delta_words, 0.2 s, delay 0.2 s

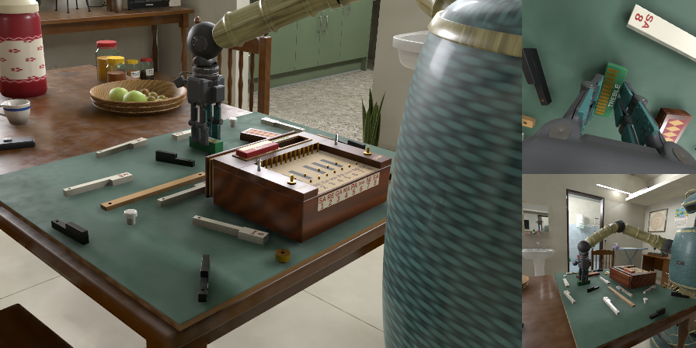R -124 456 1427, 0 100 0, 63 0 78, 29. Base. Camera 508, 1 36 93, 100 -3 0

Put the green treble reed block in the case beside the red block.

R right 1 up 11 near 1 tipaway 0 close 6 B500500500
